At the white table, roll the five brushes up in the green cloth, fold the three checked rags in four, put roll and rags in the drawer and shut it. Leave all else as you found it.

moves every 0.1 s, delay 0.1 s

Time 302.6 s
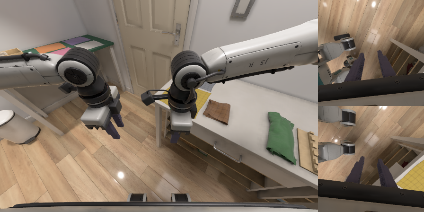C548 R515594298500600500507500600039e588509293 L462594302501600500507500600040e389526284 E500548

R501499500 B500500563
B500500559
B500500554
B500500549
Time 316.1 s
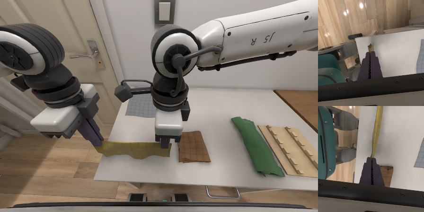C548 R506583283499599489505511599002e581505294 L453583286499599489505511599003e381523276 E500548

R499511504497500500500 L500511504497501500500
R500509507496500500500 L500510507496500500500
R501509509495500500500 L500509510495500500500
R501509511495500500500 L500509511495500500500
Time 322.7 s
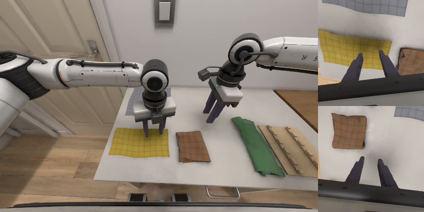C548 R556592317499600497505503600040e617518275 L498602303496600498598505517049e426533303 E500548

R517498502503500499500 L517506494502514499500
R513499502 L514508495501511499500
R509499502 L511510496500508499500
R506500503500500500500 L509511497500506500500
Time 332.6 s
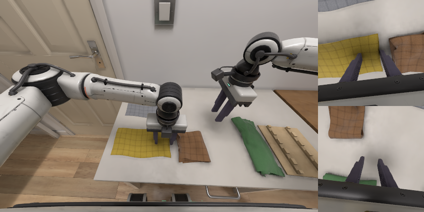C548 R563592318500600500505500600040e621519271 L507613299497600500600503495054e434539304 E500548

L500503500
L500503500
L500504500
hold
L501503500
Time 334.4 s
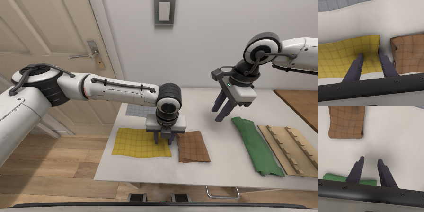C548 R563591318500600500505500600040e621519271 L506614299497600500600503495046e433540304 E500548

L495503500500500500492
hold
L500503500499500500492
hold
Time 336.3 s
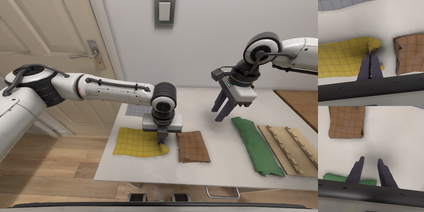C548 R563591318500600500505500600040e621519271 L503614300498600499600502495003e430540304 E500548

L496488500500500497500
L496485500500500496500
L496484500500500495500
L495484500500500495500
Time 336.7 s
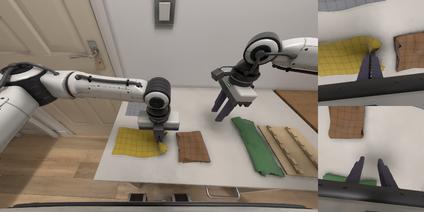C548 R563591318500600500505500600040e621519271 L502609300502600500600498495003e425538303 E500548

L493485500499500495500
L491487500499500495500
L488489500499500494500
L485490500500500492500
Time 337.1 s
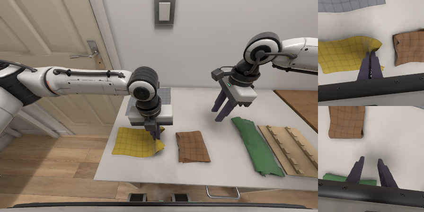C548 R563591318500600500505500600040e621519271 L498602300511599499599489495003e414537300 E500548

L483492500500500492500
L483492500499500492500
L483492500499500492500
L484492501500500492500
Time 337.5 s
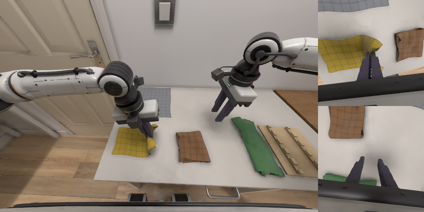C548 R563591318500600500505500600040e621519271 L492598300522598498597478495003e402538294 E500548

L486494500500500493500
L489495500499500494500
L493497500
L497498500500500499500
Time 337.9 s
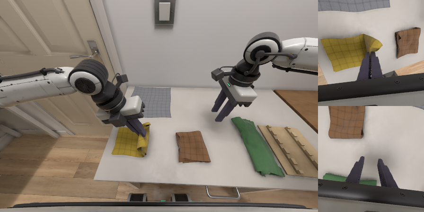C548 R563591318500600500505500600040e621519271 L485595300533594498594467496003e389540285 E500548

hold
hold
hold
L499501500500500499500
L498501500
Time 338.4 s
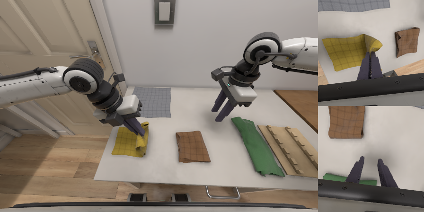C548 R563591318500600500505500600040e621519271 L485595300533594498594467495003e389539285 E500548

L494503500500500498500
L491504500500500497500
L488505501500500496500
L485507501500500495500
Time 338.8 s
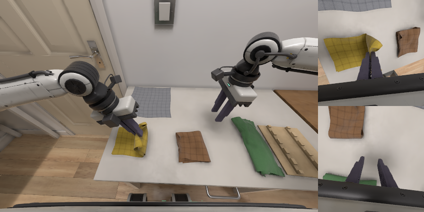C548 R563592318500600500505500600040e621519271 L482596300536593498593464495003e385541282 E500548

L484507501500500495500
L485507500499500495500
L486508500500500496500
L487510501500500497500
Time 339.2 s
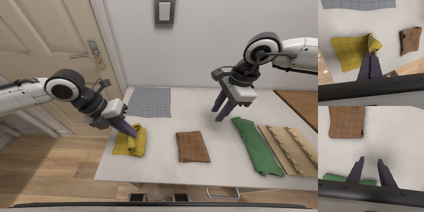C548 R563591318500600500505500600040e621519271 L476599300543590498590457496003e378543272 E500548

L488512500500500498500
L489513500e493501488
L490514501500500499500e494499490
L491513501
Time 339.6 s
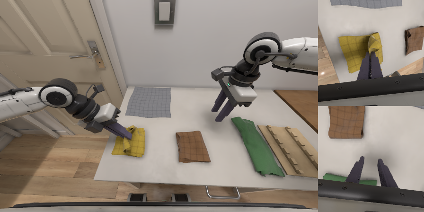C548 R563591318500600500505500600040e621519271 L470605301546589498589454495003e373544265 E500548

L492511501
L494509500
L496506500500500499500
hold
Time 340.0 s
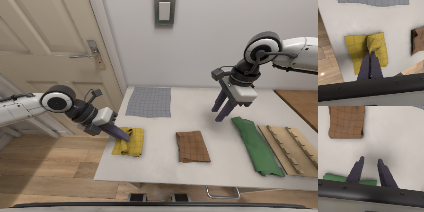C548 R563591318500600500505500600040e621519271 L467609301547588498588453495003e372544263 E500548

hold
hold
hold
L500500500500500500521
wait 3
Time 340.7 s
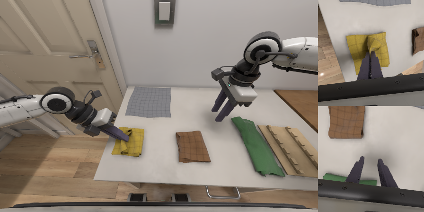C548 R563591318500600500505500600040e621519271 L466610301547588498588453495003e371545262 E500548

hold
hold
hold
hold
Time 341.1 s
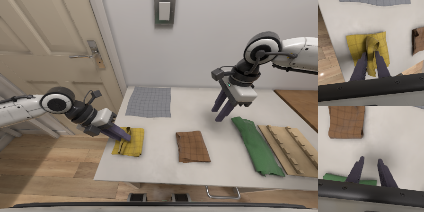C548 R563591318500600500505500600040e621519271 L466610301547588498588452495024e371545262 E500548

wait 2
L500500500500500501516
L500500500500500503500
L499501500500500508500
L498502500500500513500
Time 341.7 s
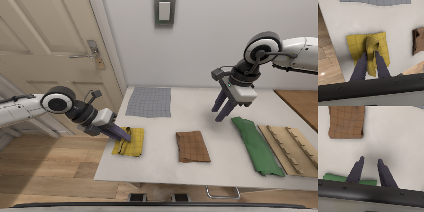C548 R563591318500600500505500600040e621519271 L466610301546589498589454496024e372545263 E500548

L498503501500500515500
L498503501501500516500
L497502501501500516500
L496502501501500516500
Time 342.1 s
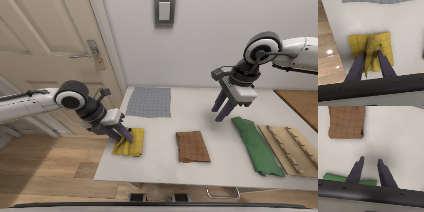C548 R563591318500600500505500600040e621519271 L465611301526597498597474495040e379544273 E500548

L493502501501500514500
L491501502500500511500
L489501502500500508500
L488501501500500505500
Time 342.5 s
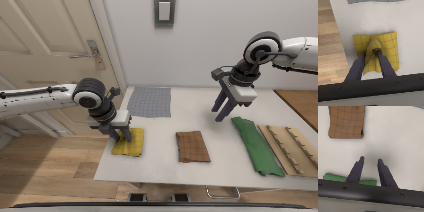C548 R563591318500600500505500600040e621519271 L462611302504600500600496495040e387542283 E500548

L487501501500500503500
L486501501
L486500501
L486500500
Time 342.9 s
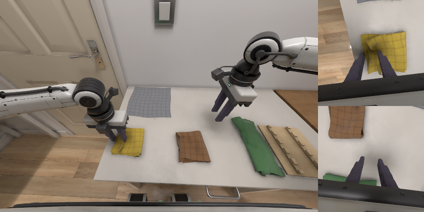C548 R563591318500600500505500600040e621519271 L457612303500600500600500495040e385542281 E500548

L486500500
L486500501
L487498501
L489495501
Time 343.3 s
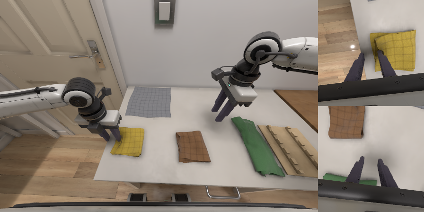C548 R563591318500600500505500600040e621519271 L450612303500600500600500495040e380541275 E500548

L491491502
L494487502
L495485502
L497486502e497490498
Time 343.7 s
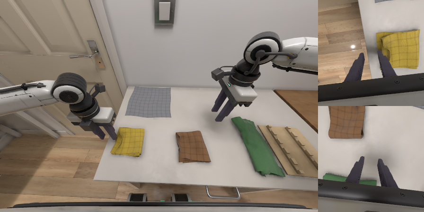C548 R563591318500600500505500600040e621519271 L447608304500600500600500495040e378540273 E500548

L498491501e500492500
L499495501
hold
hold
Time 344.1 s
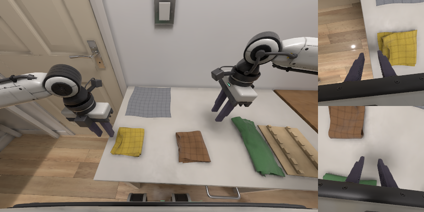C548 R563591318500600500505500600040e621519271 L446603304500600500600500495040e378537273 E500548

hold
R499500501 L500500501500499500500
R496501503 L500499503500498500500
R490501507 L502497510500494500500
R485502512 L504495517500489500500
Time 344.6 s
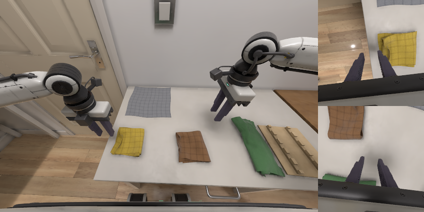C548 R561592320500600500505500600040e620519273 L446603306500600500600500500040e378537274 E500548

R480503516 L505494523500486500500
R476503519 L506493526501483500500
R474503520 L507493527501482500500
R474503520501500500500 L506493528500482500500
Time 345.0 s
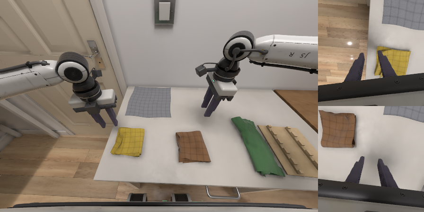C548 R553593327500600499505501600040e613519280 L448600316500600500598500521040e382536278 E500548

R475503520 L506493528500482500500
R476504520 L507494527501482500500
R478504519 L507497526501483500500
R480504517 L506500525501483500500
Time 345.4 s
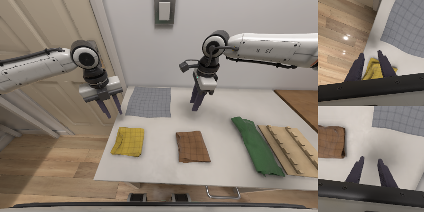C548 R542594336500600500505500600040e602519289 L451598328500600500588500547040e389536285 E500548

R482505516e479500511 L506503524501482500500
R483505517 L506504524500482500500
R484505517 L506504524500482500500e515498511
R484506516 L506503524501482500500
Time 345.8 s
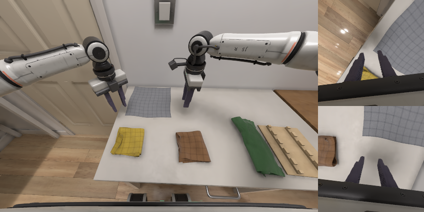C548 R533597344500600500505500600040e590521295 L454599340500600499570501572040e397536292 E500548

R483506515 L506503524501482500500
R483505516 L506504523501483500500
R483505516 L506504524501483500500
R484506516 L506503524500482500500
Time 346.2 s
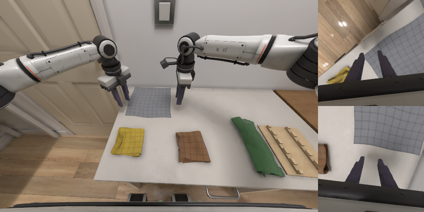C548 R527599350500600500505500600040e582523298 L457600349500600500551500586040e403536295 E500548

R484506516 L506503523500482500500
R483506516 L506504523501482500500
R483505516 L506504523501483500500
R485506515 L506505522501484500500
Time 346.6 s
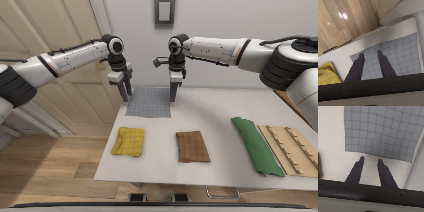C548 R520602357500600500505500600040e571526301 L460602359500600500525500597040e413537299 E500548

R488509513 L505507519501487500500
R491511510 L503510514500490500500
R495511507 L502511509500494500500
R498510505 L501510505501497501500
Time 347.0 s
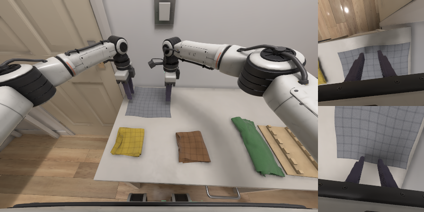C548 R515606363500600500505500600040e559531302 L462606367500600499507501600040e423539303 E500548

R499507502 L501507502
R499503501 L500503501500499500500
L500501501
hold
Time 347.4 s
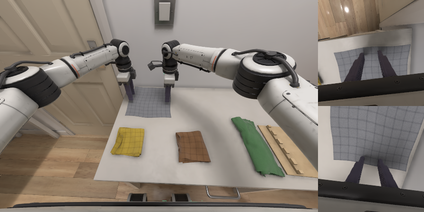C548 R514608363500600500505500600040e558532302 L462608368500600500505500600040e425540303 E500548

hold
hold
R500501500 L500500500
R500502500 L500502500
R501506500 L500505500
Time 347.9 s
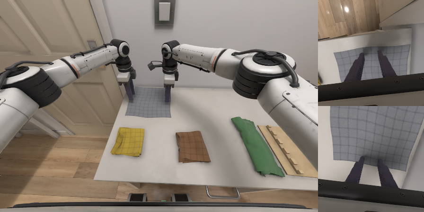C548 R514608363500600500505500600040e558533302 L462608368500600500505500600040e425540303 E500548

R501509501 L500508500
R500510501 L500510500501501500500
R500509500 L500510500
R500506500 L500507500
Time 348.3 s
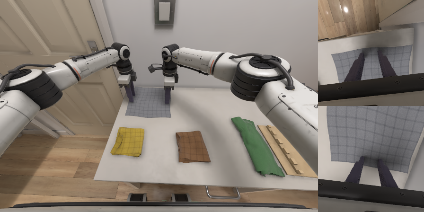C548 R514612364500600500505500600040e557534302 L462612368500600501506500600040e424541303 E500548

R500503501 L500503500e501498501
hold
hold
hold
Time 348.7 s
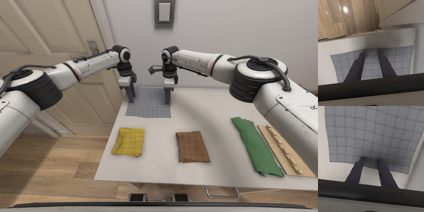C548 R514614364500600500505500600040e557536302 L462614368500600501506499600040e424542303 E500548

hold
R500501500 L500501500
R500502500 L500502500
R500503500 L500502500
R501504500 L500502500
L500503500
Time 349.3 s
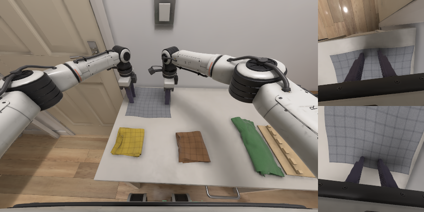C548 R514614364500600501505499600040e557536303 L462614368500600501506499600040e424542303 E500548

hold
hold
R500504500499500499492 L500503500500500500492
hold
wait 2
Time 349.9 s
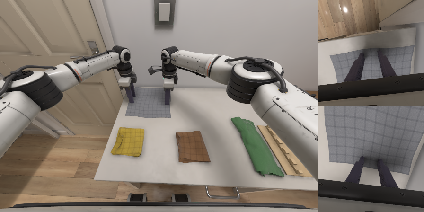C548 R514614364501600500505500600040e555536303 L462614368500600501506499600040e424542303 E500548

R501504500500500500492 L500504500
L500504501500500500492
R501504500500501500492
L500503501500500500492
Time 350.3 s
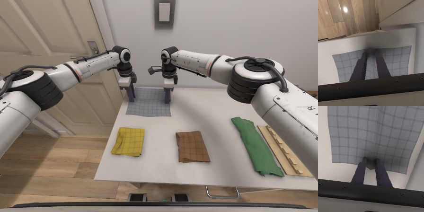C548 R514614364501600500505500600025e556536303 L462614368500600501506499600024e424542303 E500548

R500504500500500500493
L500503500500500500493
R501504500499500500496
L499504501500500500496
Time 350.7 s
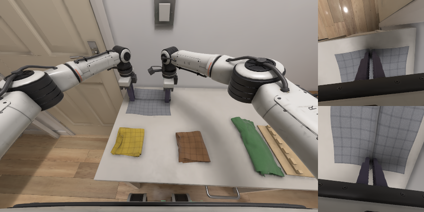C548 R514614364501600500505499600010e556536303 L462614368500600501505499600009e424542303 E500548

R501504500500500500497
L500503500500500500497
hold
L499504500
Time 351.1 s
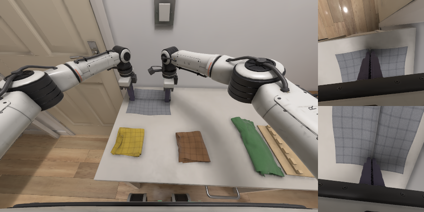C548 R514614364500600500505500600002e556536303 L462614368500600501505499600003e424542303 E500548

hold
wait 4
R500505501
hold
hold
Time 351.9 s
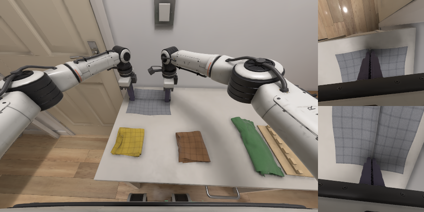C548 R514614364501600500505500600002e556536303 L462614368500600501506499600003e424542303 E500548

R501504500
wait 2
L500503500
R500503500 L500502500
R500500500 L499500500
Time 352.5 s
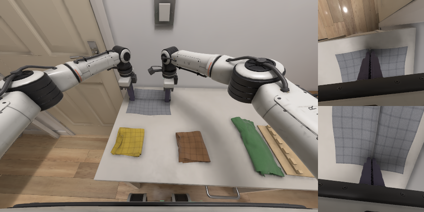C548 R514614364501600500505500600002e556536303 L462614368500600501505499600003e424542303 E500548

R500497500 L499496499
R501490499 L500490499
R501484498501500501500 L500484498
R500481499 L500481498501500500500
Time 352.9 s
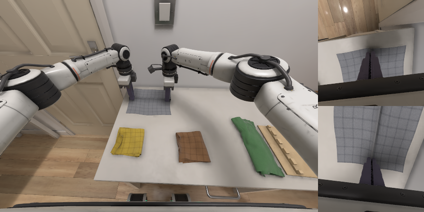C548 R515611363500600500505500600002e557535302 L462611367500600501506499600003e424541302 E500548

R500481499501500500500 L499480498
R499480498 L499480498
R500480497 L500480498500499500500
R500480497501500500500 L500479498501499500500
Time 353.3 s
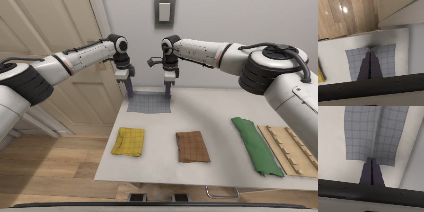C548 R514602363500600502505498600002e560529302 L462602366500600502505498600003e421538302 E500548

R500480497 L499480497
R500481496501500500500 L499482495501500500500
R500483495501500500500 L500483494502500500500
R500484494502500500500 L500484493
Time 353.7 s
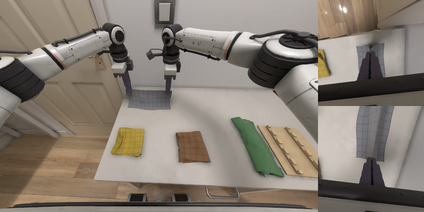C548 R514594361500600504505496600002e563524302 L462594365500600504505496600003e419534301 E500548

R500485493502500500500 L500484492502500499500
R500485493502500500500 L500485491e487491494
R500485492502500500500 L499486491502500500500
R500486492502500500500 L499487492
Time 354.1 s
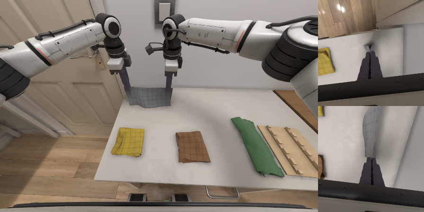C548 R514587358500600507505493600002e567520301 L462587361501600507505493600003e414531300 E500548

R500489494 L500488493502500500500
R500492496501500500500 L500491495
R500494496 L499494496
L500497498
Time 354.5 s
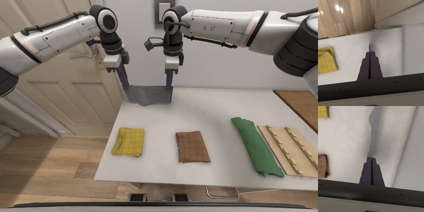C548 R514582355500600510505490599002e570516300 L462582358501600510505490599003e410528298 E500548

R500499500 L500499499
R500500500
hold
L500500500501500500500
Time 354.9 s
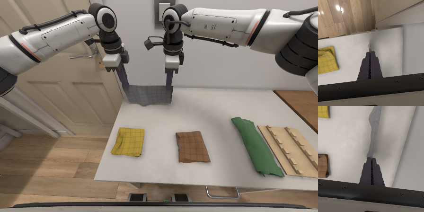C548 R514582355500600509505491599002e571515299 L462582358501600509505491599003e410528298 E500548

hold
hold
hold
R500500500501500499500
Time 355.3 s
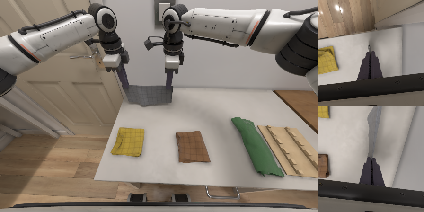C548 R514582355500600509505491599002e571515299 L462582358501599510505490599003e409528298 E500548

R500501500 L500502500
R499505500501500500500 L499505500
R499508500502500500500 L500508500501500500500
R500510499503500500500 L500511499503500500500
